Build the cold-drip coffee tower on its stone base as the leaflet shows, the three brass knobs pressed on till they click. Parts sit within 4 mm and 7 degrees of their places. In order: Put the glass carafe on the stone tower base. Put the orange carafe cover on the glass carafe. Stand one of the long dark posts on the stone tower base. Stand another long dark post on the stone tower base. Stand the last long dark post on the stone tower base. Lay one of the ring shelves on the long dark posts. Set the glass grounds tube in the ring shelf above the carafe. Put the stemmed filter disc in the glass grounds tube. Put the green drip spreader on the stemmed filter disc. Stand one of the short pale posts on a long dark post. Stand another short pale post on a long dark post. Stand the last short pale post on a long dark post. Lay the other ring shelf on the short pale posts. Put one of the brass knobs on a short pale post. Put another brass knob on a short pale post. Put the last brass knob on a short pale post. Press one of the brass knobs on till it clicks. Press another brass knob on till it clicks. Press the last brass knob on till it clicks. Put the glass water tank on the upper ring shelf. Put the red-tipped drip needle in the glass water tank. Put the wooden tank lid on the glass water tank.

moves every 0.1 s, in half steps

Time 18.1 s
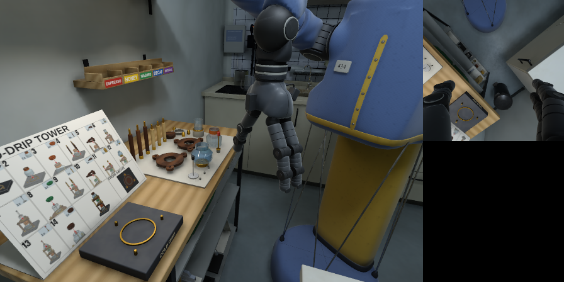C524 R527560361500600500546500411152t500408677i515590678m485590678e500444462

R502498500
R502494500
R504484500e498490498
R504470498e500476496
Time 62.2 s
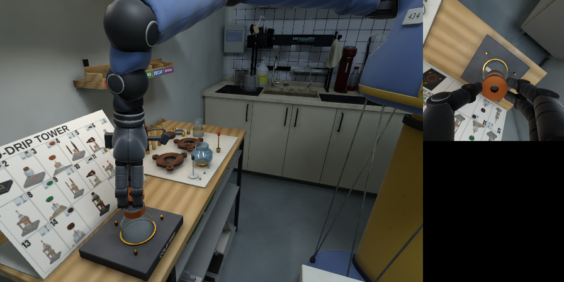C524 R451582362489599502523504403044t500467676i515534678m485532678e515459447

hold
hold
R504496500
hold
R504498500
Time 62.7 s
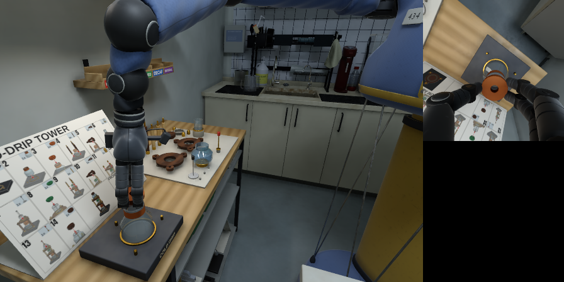C524 R452582362489599502523504403044t500467676i515534678m485532678e515459448

hold
hold
hold
R502504498
R500512498
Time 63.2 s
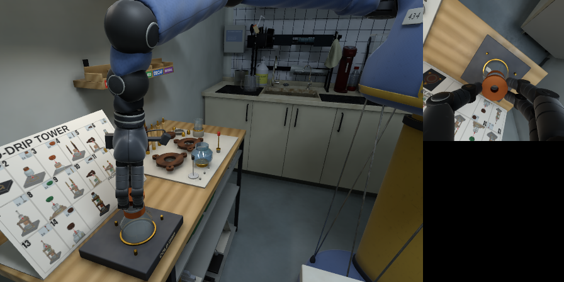C524 R451583362489599502523504403044t500467676i515534678m485532678e515460448

R500516498
R502512496502498500500
R506506496
R508502496500500498500
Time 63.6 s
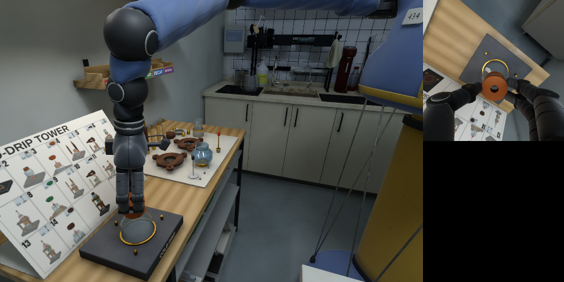C524 R451586362490599502524505403044t500467676i515534678m485532678e515462446

R504504500498502492500
R500506502495500488500
R498506502495500486500
R496502502495500486500
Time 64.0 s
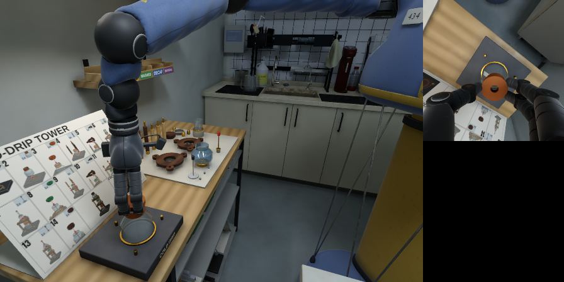C524 R451588362498600499524500403044t500467676i515534678m485532678e515465445

hold
R502498500
R504498500500500500500
hold
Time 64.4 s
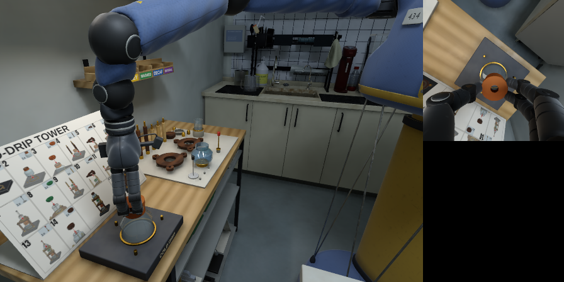C524 R451588362501600498524498403044t500467676i515534678m485532678e516466444

hold
Rt500508499i500493499m500494499
Rt500499500i500499500m500499500
Rt500499500i500501500m500502500
Rt500498500i500503500m500503500
Rt500497500i500504500m500504500
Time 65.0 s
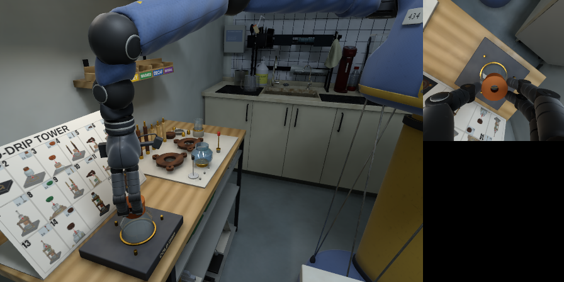C524 R451588362501600498523498403048t500465677i515536678m485534678e516466444

Rt500494500i500506500m500506500
Ri500504500
Ri500502500m500503500
hold
hold
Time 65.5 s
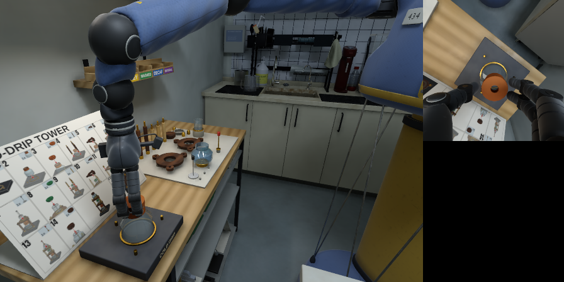C524 R451588362501600498523498403058t500459677i515540678m485539678e516466444

R504492500
R504486500
R502464502
R500436508
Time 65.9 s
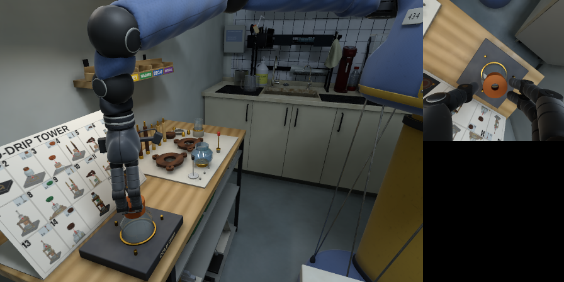C524 R451583363501600498523498403059t500459677i515540678m485539678e515464445

R490426531
R478444567500498500500e493462544
R468466594
R466478604502498498500
